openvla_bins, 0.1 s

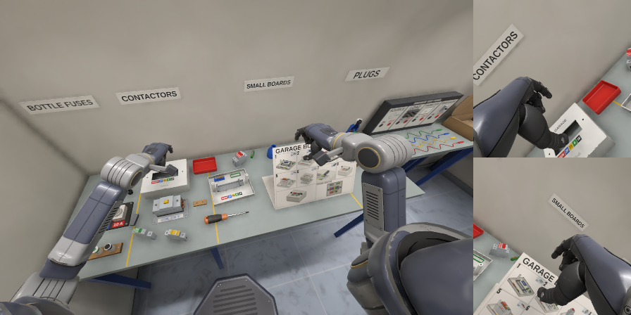R 221 -36 545, -11 35 93, -27 -91 31, 40, tips 15 9 124, 15 84 125, 6 44 74, -10 41 66, -22 40 59. L -271 14 637, -5 38 92, -6 92 -38, 50, tips 15 -3 124, 15 -91 125, 6 -43 75, -10 -40 66, -22 -39 59. Base. Camera 726, 0 -67 -74

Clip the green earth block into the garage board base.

130 128 128 128 127 128 106 128 128 128 128 128 128 128 128 128 128 128 128 128 128 128 130 128 128 128 127 128 132 128 128 128 128 128 128 128 128 128 128 128 128 128 128 128 128 113 123
